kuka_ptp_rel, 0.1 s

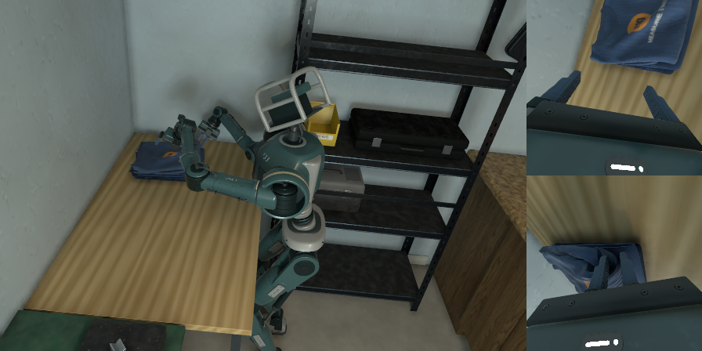R joints 26 35 36 71 37 -97 -130, 475 -579 865, 48 17 -86, -87 0 -49, 21. L joints 89 -9 -80 66 64 -65 -11, 543 -213 1044, 45 -44 -78, -89 -13 -44, 110. Torso joints 391. Base. Camera 136 1404 2025, -1 -83 -55, -99 -5 9

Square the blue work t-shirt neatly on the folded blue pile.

R: PTP_REL {A1 -0.13, A2 -0.06, A3 0.07, A4 0.16, A5 0.01, A6 0.01, A7 0.04}
R: GRIP(13.6)
L: GRIP(110.0)
